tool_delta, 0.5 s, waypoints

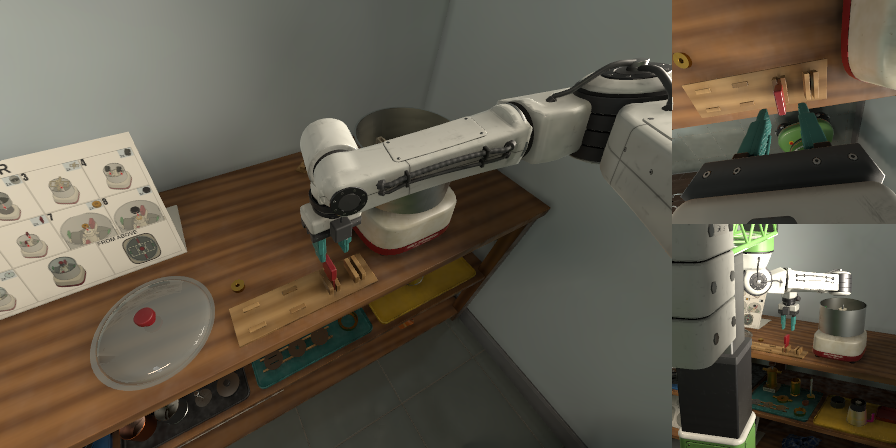R -8 456 332, 0 100 0, 88 0 47, 40. Base. Camera 1399, 0 75 66, 100 0 0

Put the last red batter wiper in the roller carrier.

R501494559500501501500 B500500500
